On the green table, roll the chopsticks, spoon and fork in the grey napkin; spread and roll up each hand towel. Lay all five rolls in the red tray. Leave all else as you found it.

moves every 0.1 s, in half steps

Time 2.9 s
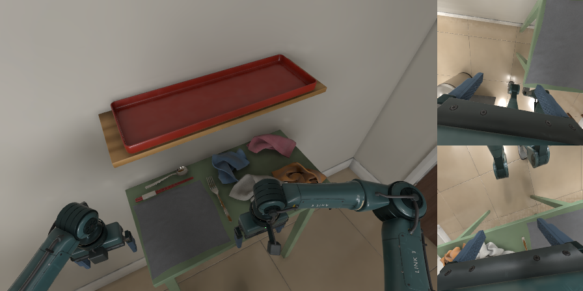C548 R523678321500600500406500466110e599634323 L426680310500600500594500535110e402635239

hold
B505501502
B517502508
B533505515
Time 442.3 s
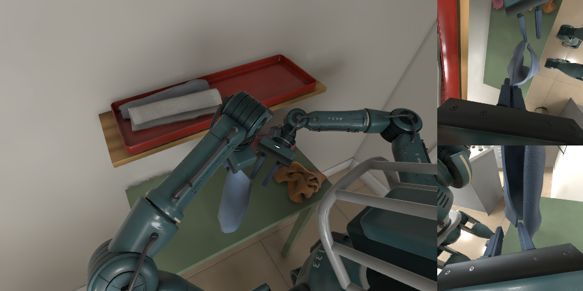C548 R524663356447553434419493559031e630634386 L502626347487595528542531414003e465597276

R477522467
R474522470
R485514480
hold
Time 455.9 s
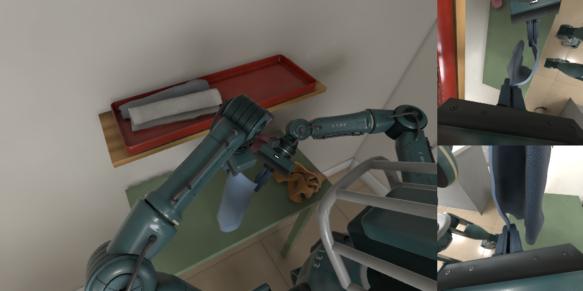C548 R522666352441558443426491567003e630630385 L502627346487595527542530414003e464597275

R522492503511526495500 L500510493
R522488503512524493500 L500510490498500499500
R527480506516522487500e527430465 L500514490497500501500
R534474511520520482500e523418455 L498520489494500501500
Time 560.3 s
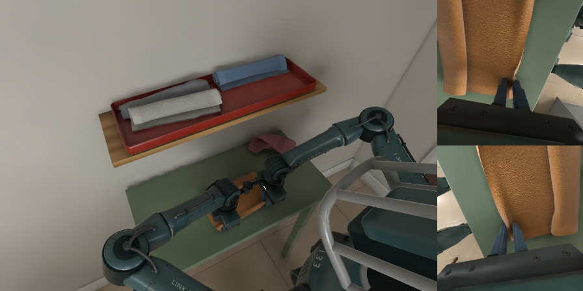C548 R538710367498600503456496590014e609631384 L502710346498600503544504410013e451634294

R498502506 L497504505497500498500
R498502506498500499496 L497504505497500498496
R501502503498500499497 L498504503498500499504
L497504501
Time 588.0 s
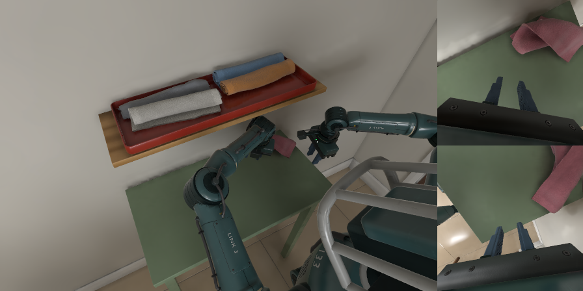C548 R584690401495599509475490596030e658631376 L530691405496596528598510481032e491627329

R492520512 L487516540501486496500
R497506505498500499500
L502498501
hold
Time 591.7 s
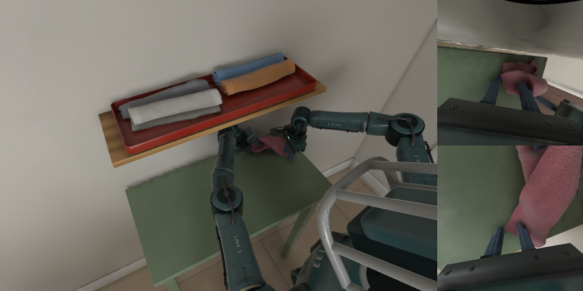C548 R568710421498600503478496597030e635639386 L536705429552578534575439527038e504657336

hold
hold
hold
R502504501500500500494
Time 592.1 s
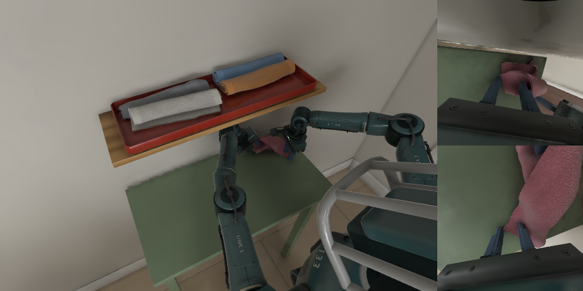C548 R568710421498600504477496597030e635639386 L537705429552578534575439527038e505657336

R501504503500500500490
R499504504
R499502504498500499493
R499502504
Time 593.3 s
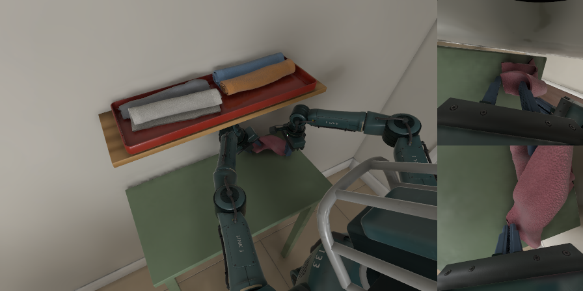C548 R568710423498600502477498597003e633639386 L537705429552578534575439527038e505657336

hold
hold
R500502500500500500504 L503500499501500503500
L505502496502500504500
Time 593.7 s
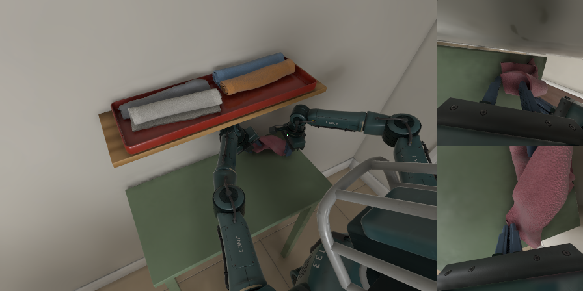C548 R568710423498600502477498597003e633639386 L537705429551579534575440526038e504657336

L505500493502500504500e467490492
L506502492502500504497
L508500496
L507502500501500503500
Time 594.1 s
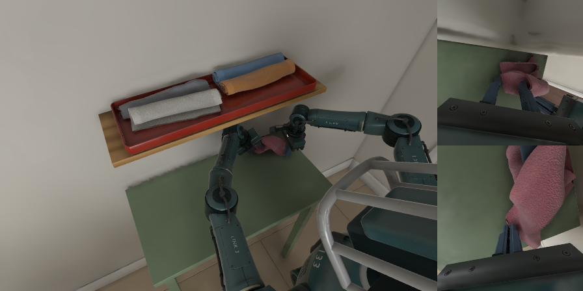C548 R568710423498600502477498597003e633639386 L538705428549580535577441526038e499655334

L508502503502500504500
L508502503
hold
hold
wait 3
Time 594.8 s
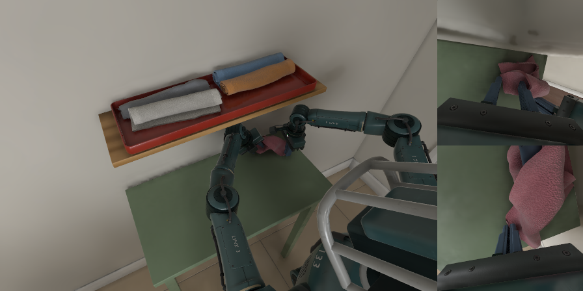C548 R568710423498600502477498597003e633639386 L539706428548580536578442525035e499655335

R506500499497494512500 L497502501499498512504
R511496498492490526500 L497502501500494522500
R516492499490488532500 L496500502499494526500
R512490496491488530500 L494500501500494524500
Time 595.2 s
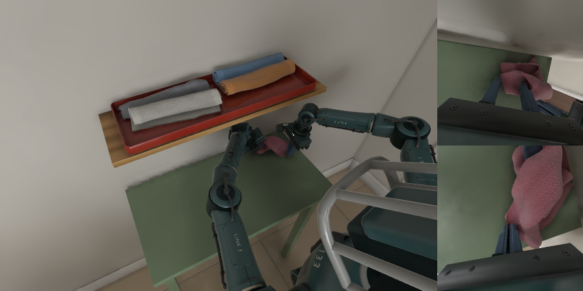C548 R570709423484599497472499596003e642642384 L539706428537585537583452528039e501652335

R509490497495486528500 L496502499501494527500
R509492497497486525500 L497504498501492527500
R509492497497486525500 L498504499501492527500
R509492497499486523500 L498504499502494528500
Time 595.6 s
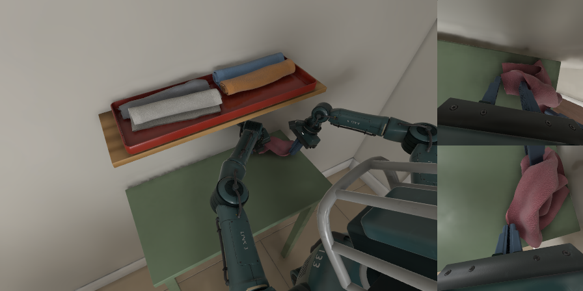C548 R572707422465593491463495593003e651646382 L538707428517591539590469532039e504648336

R508494498499488519500 L498504499502494526500
R504498498498492513500 L499506497501492523500
R503498499500496510500 L499506497501492523500
R503498499502496508500 L499506497501494523500
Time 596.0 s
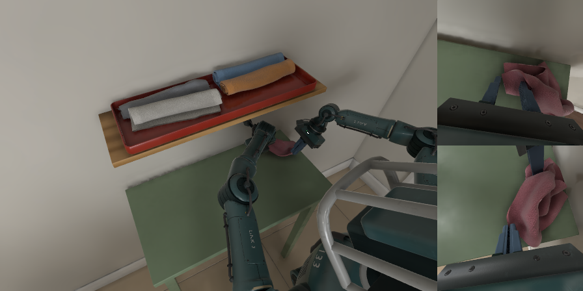C548 R573706422455589488458490590003e655648380 L538707428498591541592485537040e510645337

L498506499500496514500
L498506499e513498502
Le504496498
hold
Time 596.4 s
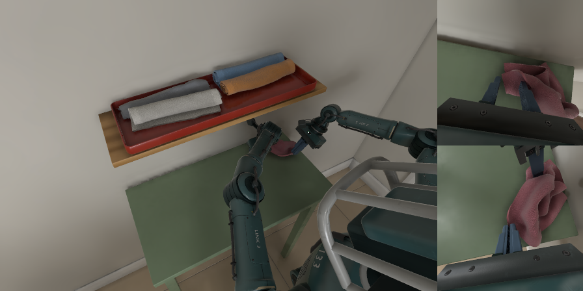C548 R573706422454588488456489589003e656648379 L538707427492591542592491538040e513644337

hold
R499500502499500502500
hold
L500506500497500501495
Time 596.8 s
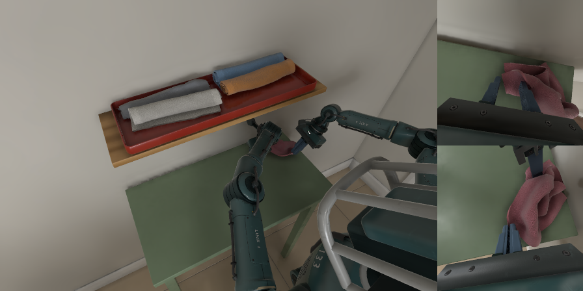C548 R573706422453587488457489589003e656648379 L538707428492591542592491538040e513644337

L503506499
L504506501500500500490
L504506501
L502504501497500501497
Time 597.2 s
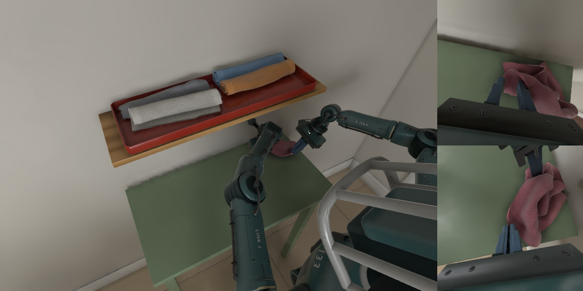C548 R573706422453587488457489589003e656648379 L539707428492590542592491538029e514644337

L504504501
L506504502498500499495
L506504502
L506504502500500500496
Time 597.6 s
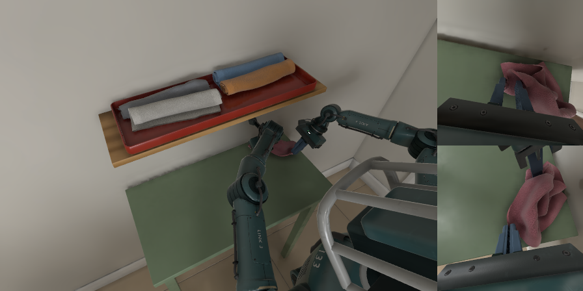C548 R573706422453588488457489589003e656648380 L539707428492591541592491539021e516645337

L506504502
L506504502498502499495
L506504502498502499500
hold
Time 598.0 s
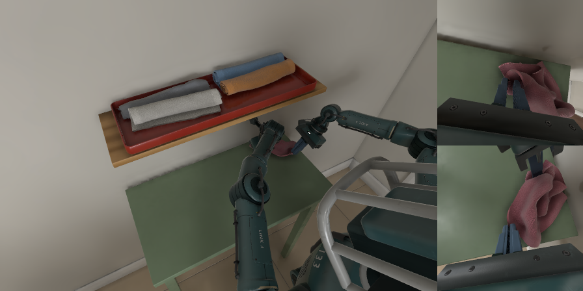C548 R573706422453588488457489589003e656648379 L540707428492591541592491538013e517645337

hold
hold
L506504502500500500496
L508502503
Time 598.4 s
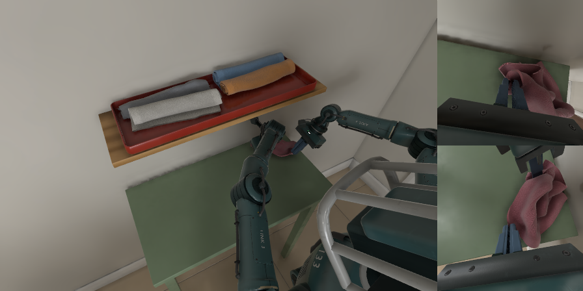C548 R573706422453588488457489589003e656648379 L541707429491591541592491539009e518646337

L504502501498500499497
hold
hold
hold
R501500498501500498500 L501502498500502500497
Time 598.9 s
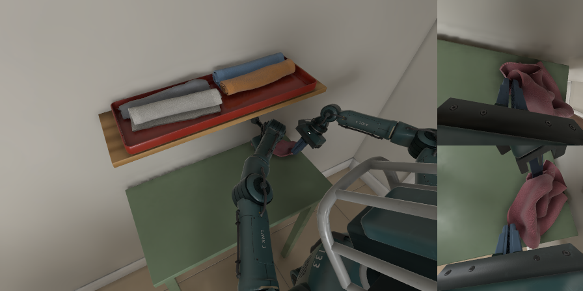C548 R573706422453587488457489589003e656648379 L541707429491591541592491539007e519646337

R503494495502500497500 L499494494499502497500
R506486492505500496500 L495486489496504495500
R507482490505500496500 L495482487496504495504
R506480487503500495500e509480494 L499478484496504495500
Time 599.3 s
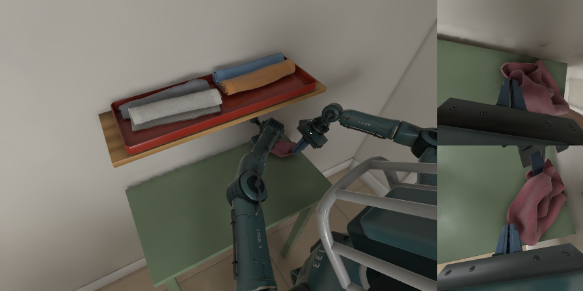C548 R574704420455589490456488589003e658647379 L541704427494591540592490537005e514643337

R507478486505502493500 L496476478497508493500
R508476481506502495500 L491474470497510493500
R509476480506500495500 L490472464495510494500
R509476480506500495500 L492472466495510494500
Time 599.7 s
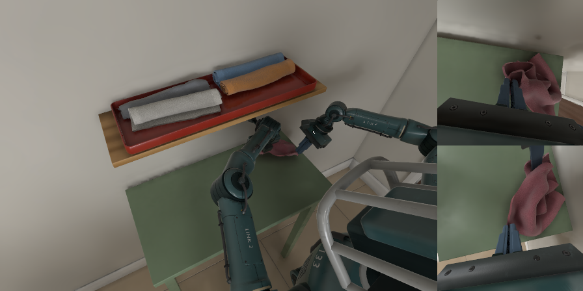C548 R576699417459591494456486589002e661643377 L539699421500593538594487531005e504636335

R506474480506502495500 L492474466495512494500e458468483
R505476482506502495500 L493476468496512495500
R505486489 L495484479497506498500
R502496497
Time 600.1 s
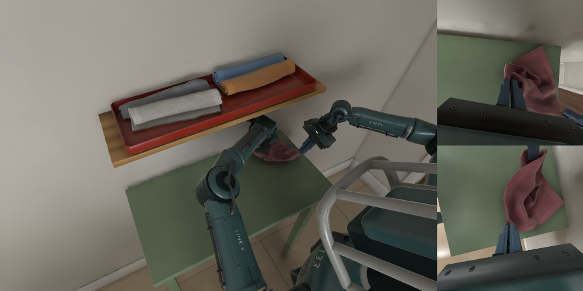C548 R577694413463593499457484589002e663641375 L538694415506593535595484525005e496631331

hold
hold
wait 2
L500500500500502500500
R498502499
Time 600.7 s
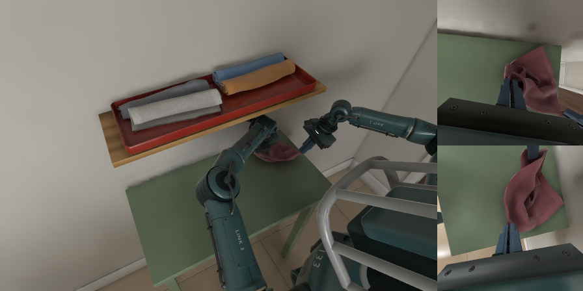C548 R577694413462593498457484589002e663641375 L538694415506594535596485525005e497631331

hold
hold
hold
R505482482505500496500 L497484459503506502500
